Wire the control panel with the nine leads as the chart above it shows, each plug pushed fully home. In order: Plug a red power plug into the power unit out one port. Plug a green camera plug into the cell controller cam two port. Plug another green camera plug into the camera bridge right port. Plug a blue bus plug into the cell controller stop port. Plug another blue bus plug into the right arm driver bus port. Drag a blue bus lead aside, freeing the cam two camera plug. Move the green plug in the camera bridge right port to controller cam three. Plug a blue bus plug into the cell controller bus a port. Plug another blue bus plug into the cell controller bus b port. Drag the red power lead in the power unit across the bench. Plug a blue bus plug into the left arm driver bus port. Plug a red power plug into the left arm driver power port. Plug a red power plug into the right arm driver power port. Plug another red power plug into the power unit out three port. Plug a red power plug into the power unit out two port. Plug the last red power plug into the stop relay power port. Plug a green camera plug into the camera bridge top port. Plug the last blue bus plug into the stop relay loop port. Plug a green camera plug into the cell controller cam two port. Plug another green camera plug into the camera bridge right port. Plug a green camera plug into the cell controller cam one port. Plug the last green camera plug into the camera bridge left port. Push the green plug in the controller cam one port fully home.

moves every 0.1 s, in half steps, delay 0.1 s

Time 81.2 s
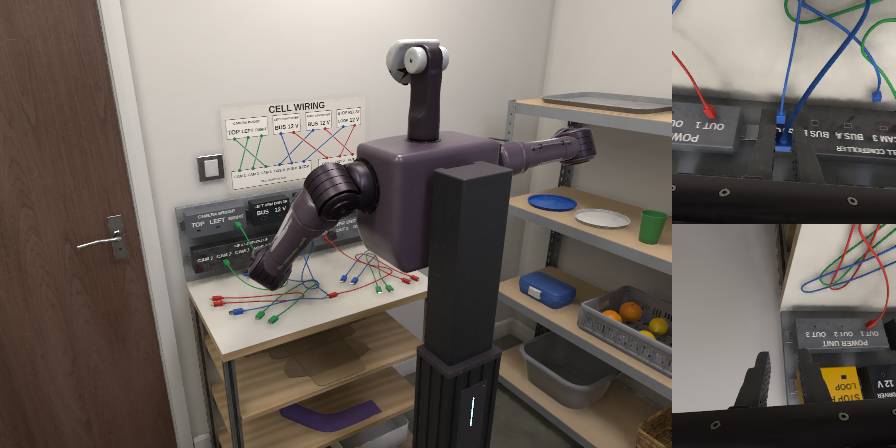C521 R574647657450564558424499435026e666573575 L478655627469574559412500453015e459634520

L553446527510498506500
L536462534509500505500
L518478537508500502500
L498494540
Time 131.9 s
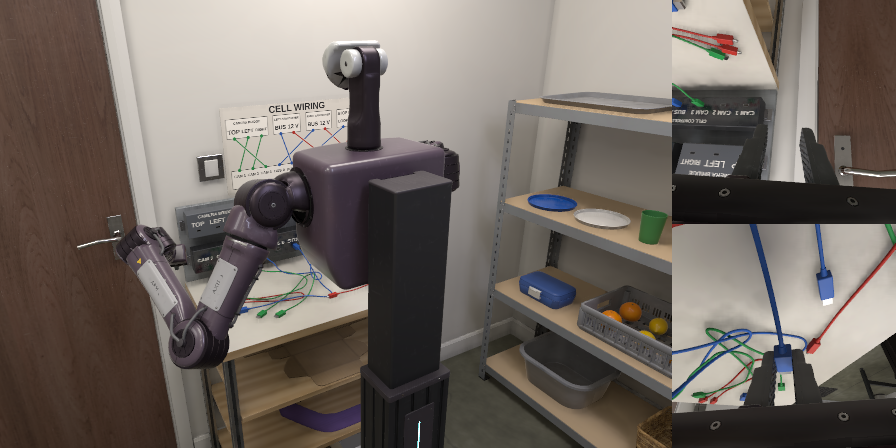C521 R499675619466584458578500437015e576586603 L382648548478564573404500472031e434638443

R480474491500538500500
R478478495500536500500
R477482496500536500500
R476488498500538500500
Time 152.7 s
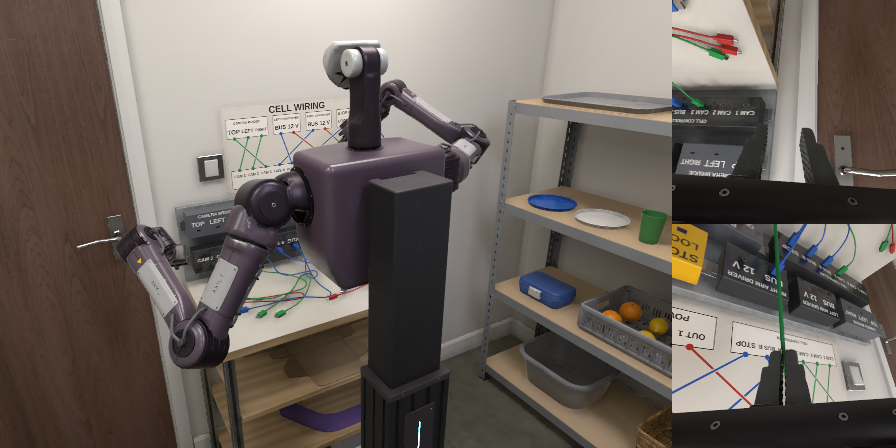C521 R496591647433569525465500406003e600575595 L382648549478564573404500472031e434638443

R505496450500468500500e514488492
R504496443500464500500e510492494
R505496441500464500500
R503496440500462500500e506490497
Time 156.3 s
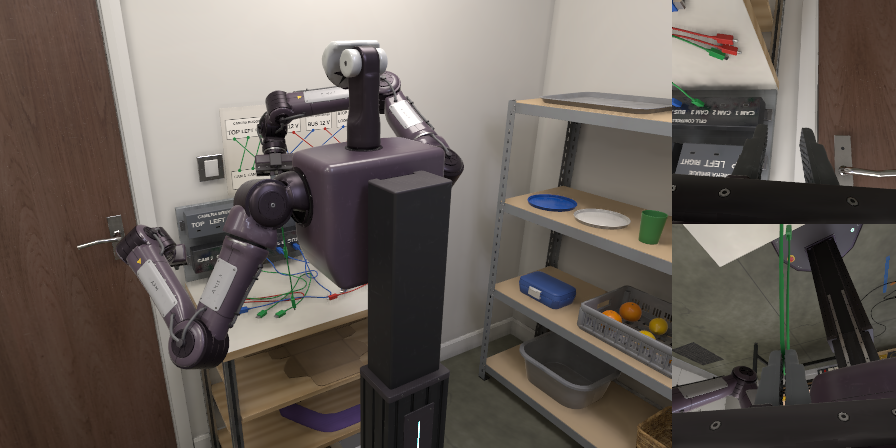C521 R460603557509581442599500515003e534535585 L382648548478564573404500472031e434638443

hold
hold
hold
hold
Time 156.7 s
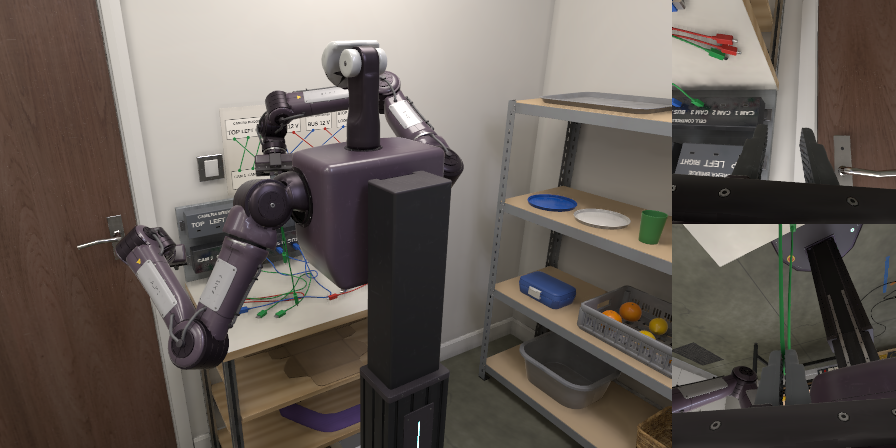C521 R460603557509581442599500515003e534535585 L382648548478564573404500472031e434638443

hold
hold
hold
hold
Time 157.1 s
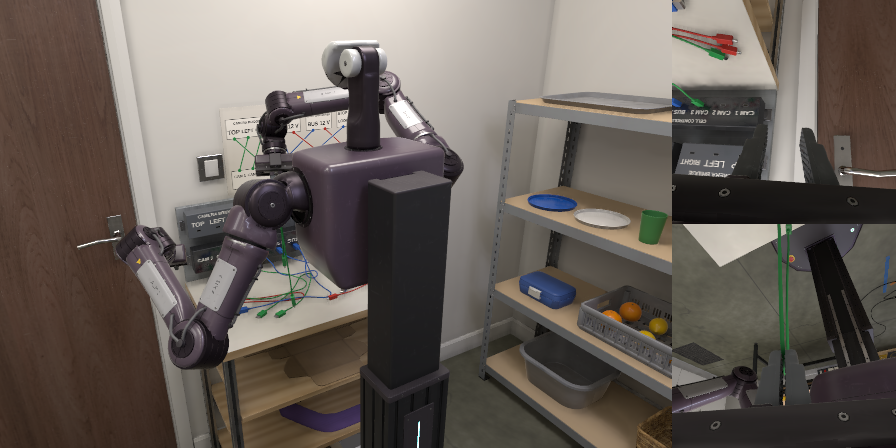C521 R460603557509581442599500515003e534535585 L382648548478564573404500472031e434638443

hold
hold
hold
hold
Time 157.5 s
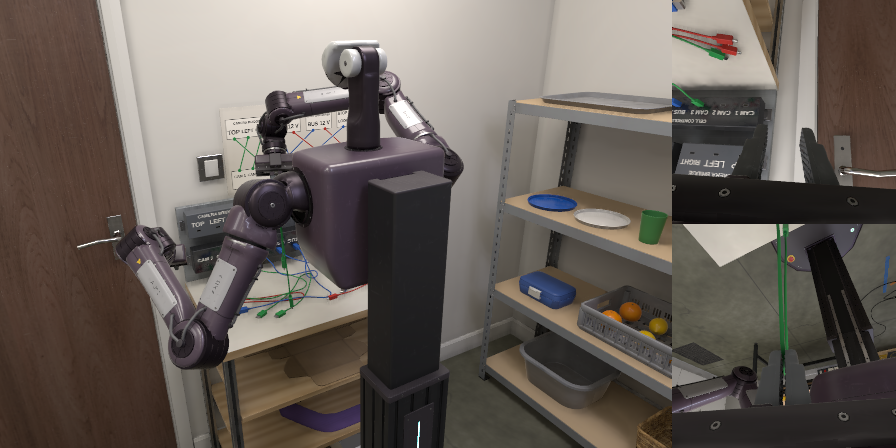C521 R460603557509581442599500515003e534535585 L382648548478564573404500472031e434638443

hold
hold
hold
hold
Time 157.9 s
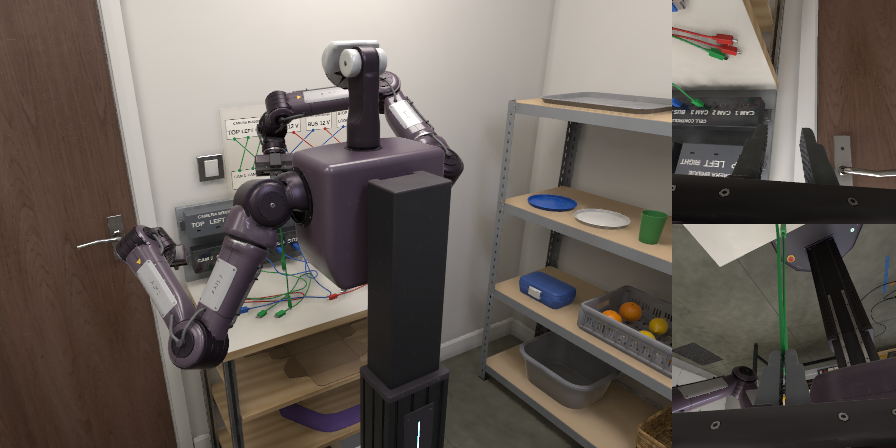C521 R460603557509581442599500515003e534535585 L382648548478564573404500472031e434638443

hold
hold
hold
hold
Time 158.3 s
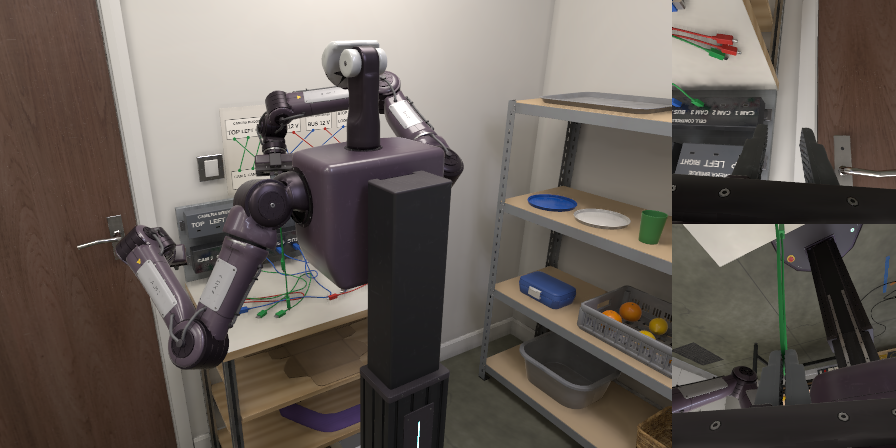C521 R460603557509581442599500515003e534535585 L382648548478564573404500472031e434638443

hold
hold
hold
hold
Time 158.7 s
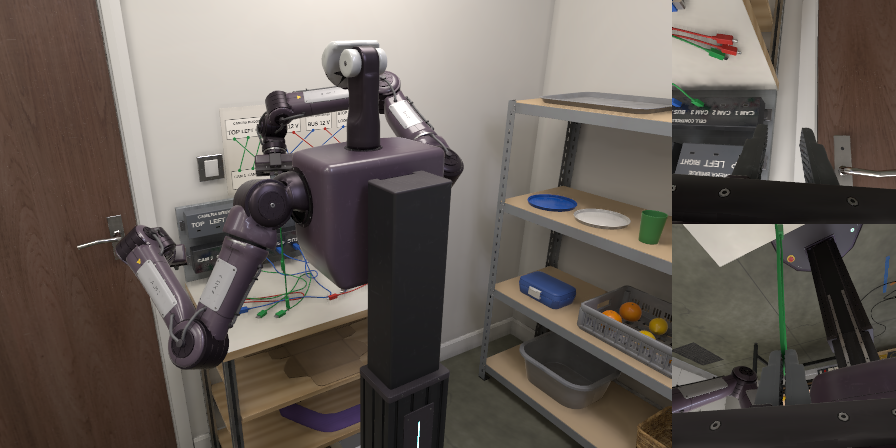C521 R460603557509581442599500515003e534535585 L382648548478564573404500472031e434638443

hold
hold
hold
hold
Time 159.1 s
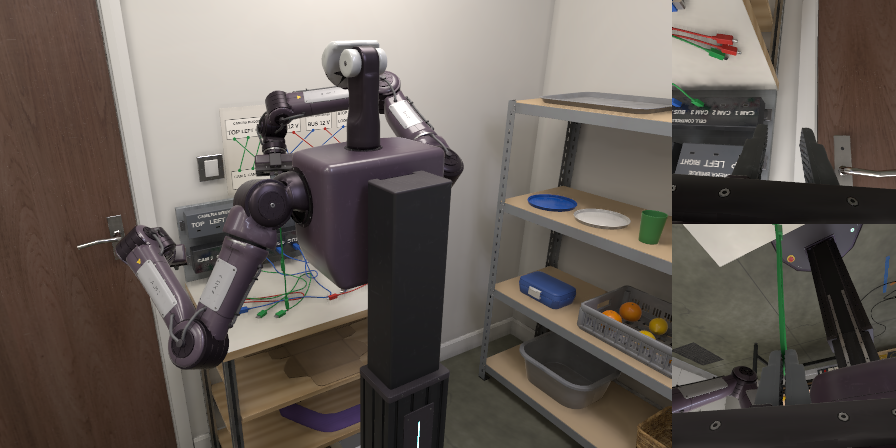C521 R460603557509581442599500515003e534535585 L382648548478564573404500472031e434638443

hold
R507508499497498501500
R511520501497496501500
R514530503496494500500
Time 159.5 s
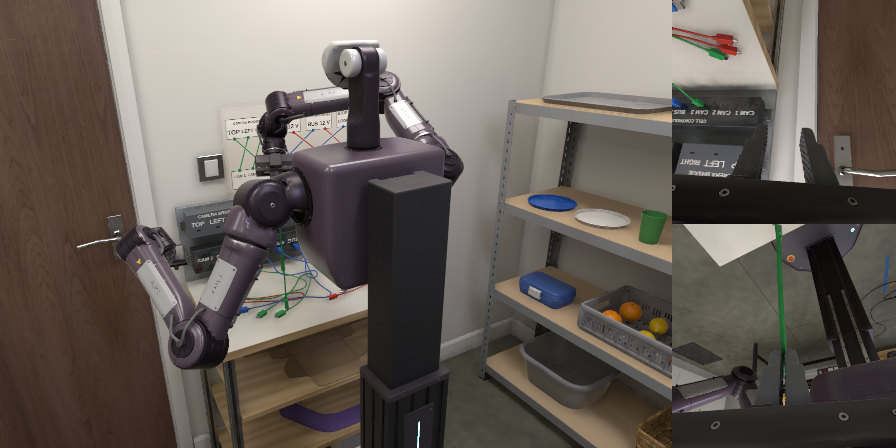C521 R461605557509581442599500516003e534536586 L382648548478564573404500472031e434638443

R518534505496494500500
R523538504496496500500
R529542505496496500500
R538542505494498499500
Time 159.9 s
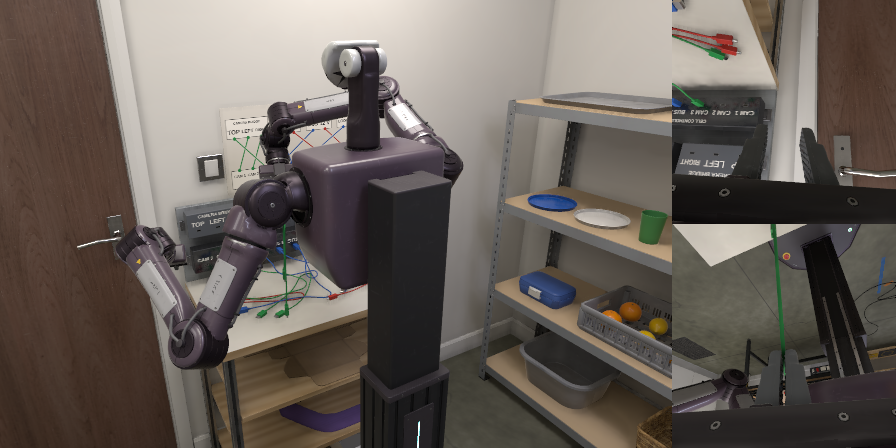C521 R464613558512579439598500520003e535540589 L382648548478564573404500472031e434638443

R543540505
R544540506497500498500
R544540506496500500500
R544542506496500500500
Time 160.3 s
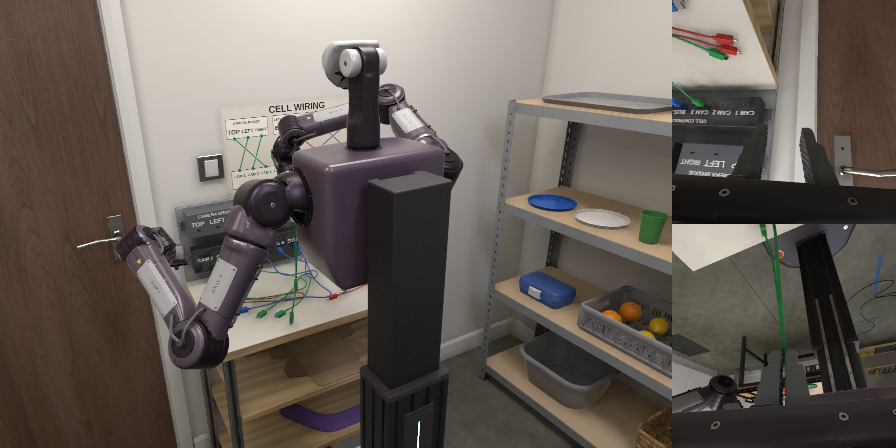C521 R473622560513576437598500520003e542546595 L382648548478564573404500472031e434638443

R545542509
R548544513
R550544517
R553544520503500499500
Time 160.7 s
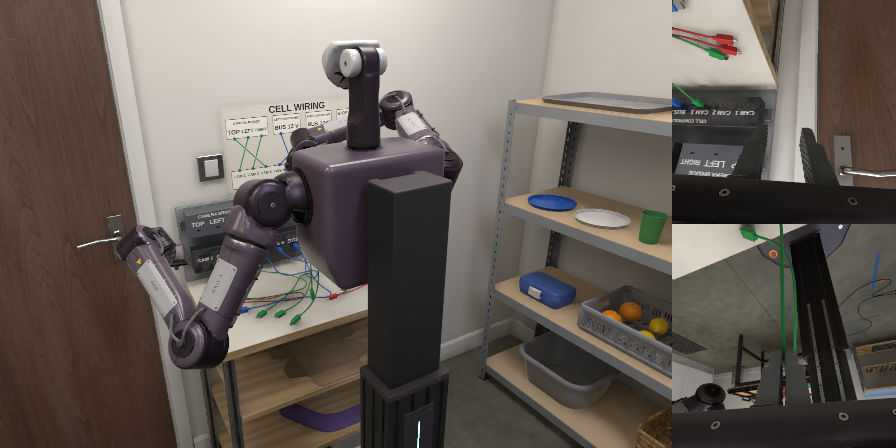C521 R483632563513575435598500520003e548550598 L382648548479564573404500472031e434638443

R554546523506500501500
R553546525506498501500
R553546525506500501500e528502504
R553546527509500500500e528504504
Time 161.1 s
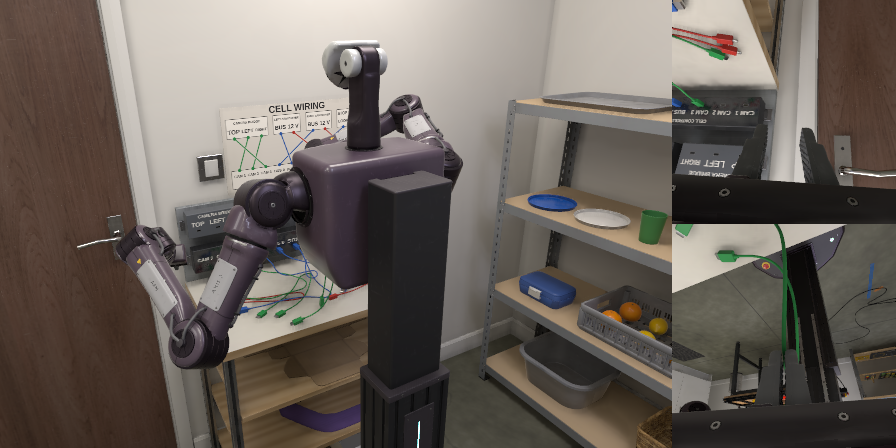C521 R494643568513577438598500521003e555552600 L382648548478564573404500472031e434638443

R553544527511500501500e528508504
R553544527512500502500e534512505
R554544530511500504500e537524507
R554544530512500502500e543538510
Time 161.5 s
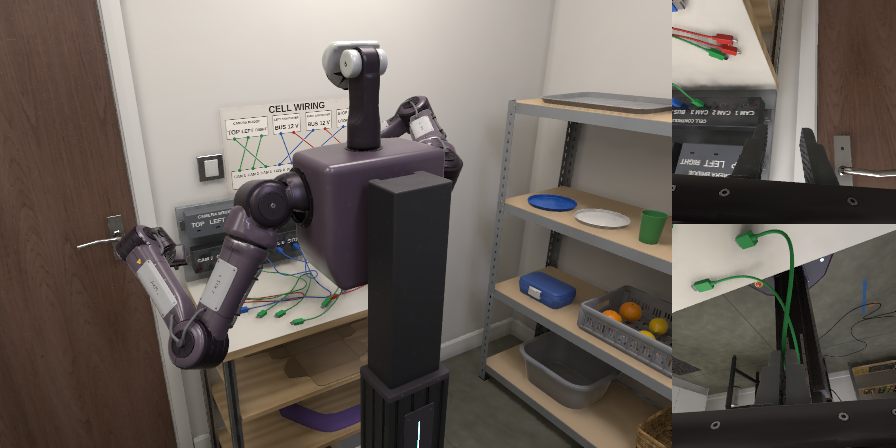C521 R505653575511582444598500521003e564555601 L382648548478564573404500472031e434638443

R555544528512500502500e546538507
R553544527512500502500e544536504
R551544528512500502500e538530501
R548546529512500502500
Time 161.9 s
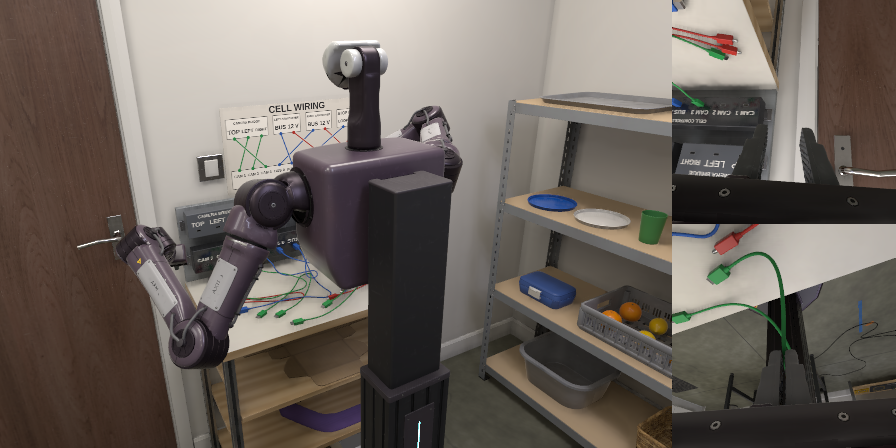C521 R516663581510587452598500520003e574563602 L382648549478564573404500472031e434638443

R547546526512500502500e531524497
R544544524512500502500e534532496
R542544523512500502500e532530495
R541546525514500503500e533530493
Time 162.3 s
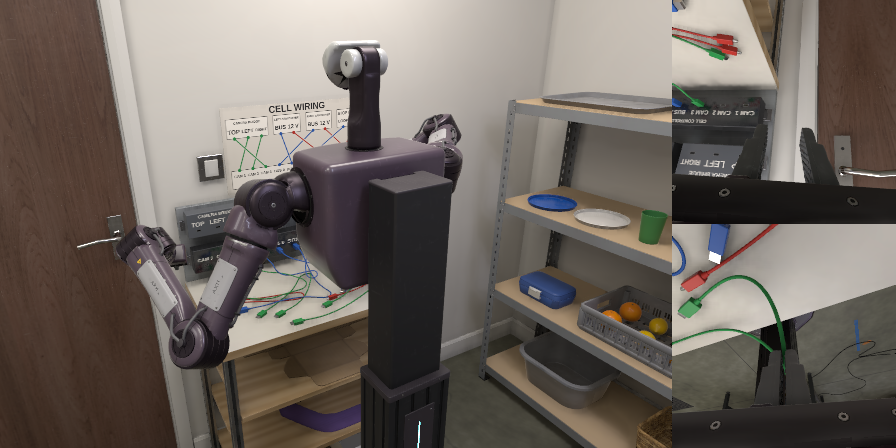C521 R526673587508591460598500521003e582569602 L382648548478564573404500472031e434638443

R539546524514500503500e530532491
R538544521513500501500e527532492
R535542519512500502500e529534489
R529542518514500503500
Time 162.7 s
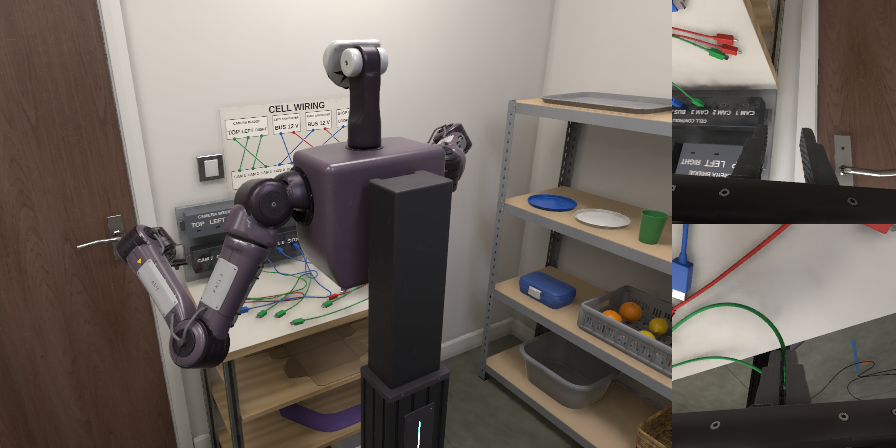C521 R534683593507595469598500521003e590576600 L382648548478564573404500472031e434638443

R524540515514500503500
R521538512512500502500
R519534511512500502500
R516528509511500501500e517520491
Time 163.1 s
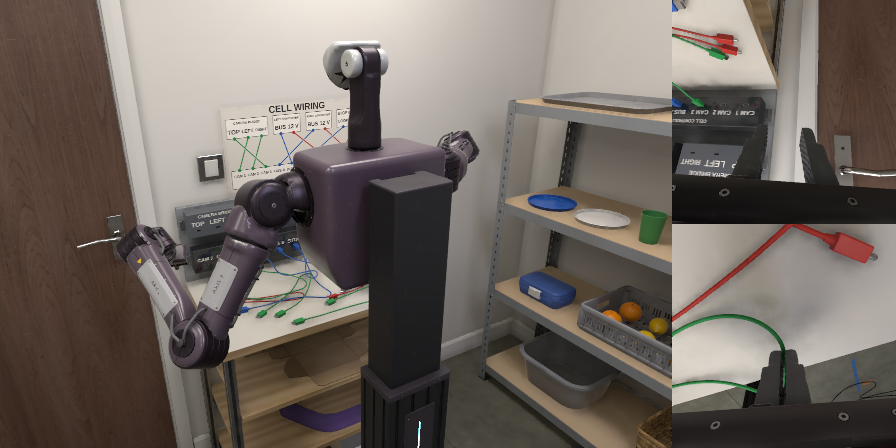C521 R539692596505597478598500521003e593579598 L382648549478564573404500472031e434638443

R513522505508500502500
R508512502
hold
hold
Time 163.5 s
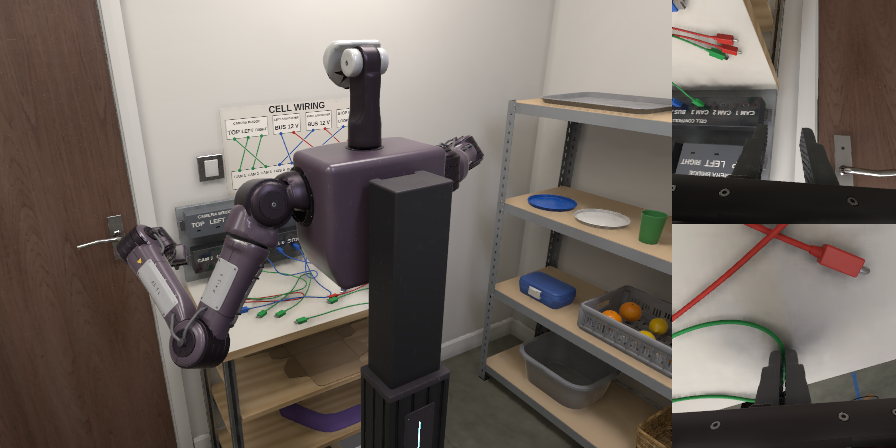C521 R541696598503598483598500521003e595582597 L382648549478564573404500472031e434638443

hold
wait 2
R500500500
hold
hold
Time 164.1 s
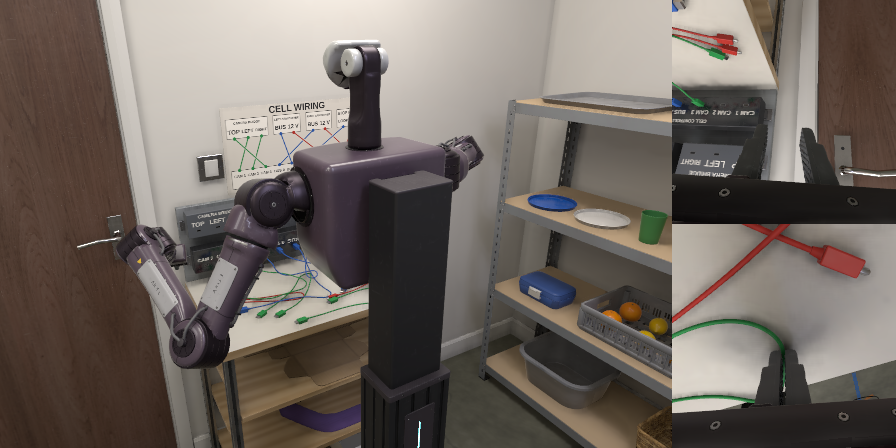C521 R541696598503598483598500521003e595582597 L382648549478564573404500472031e434638443

hold
R513494498
R527490497
R540488497500502500500e539500478
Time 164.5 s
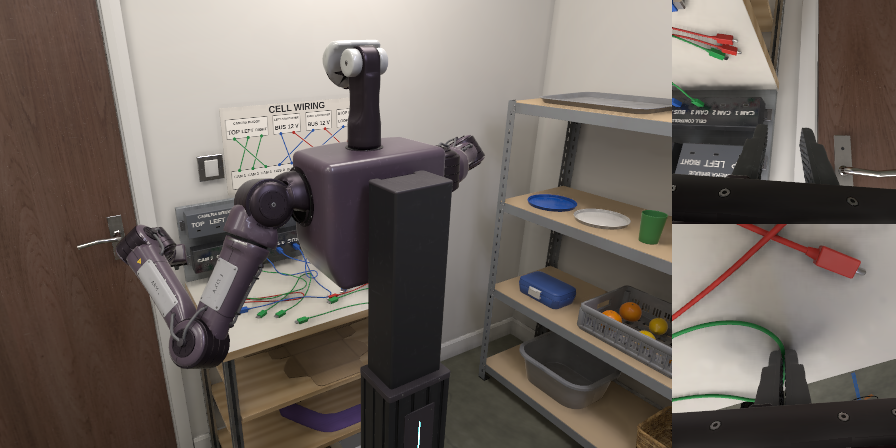C521 R543695598503598483598500521003e598581596 L382648549478564573404500472031e434638443

R547488501e541506475
R548492508501502498500
R542500519
R530508528500504500500
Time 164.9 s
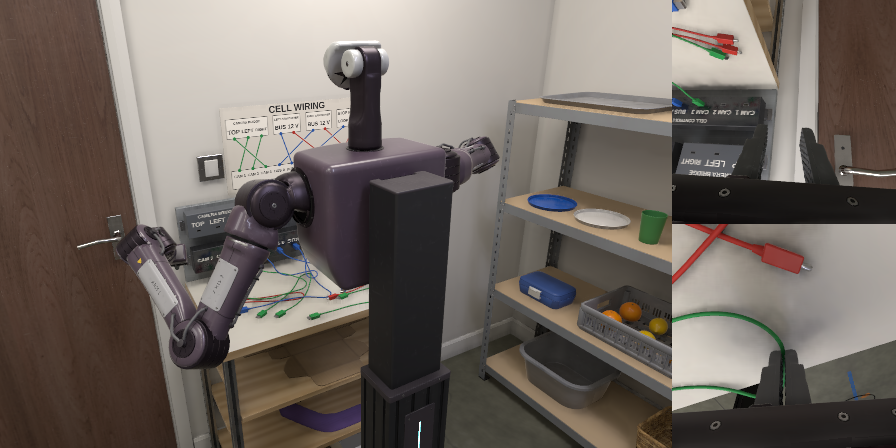C521 R553694600504598483598500519003e606581591 L382648548478564573404500472031e434638443

R519512531500506500500
R509512525502506501500
R499510518502506501515
R498504508
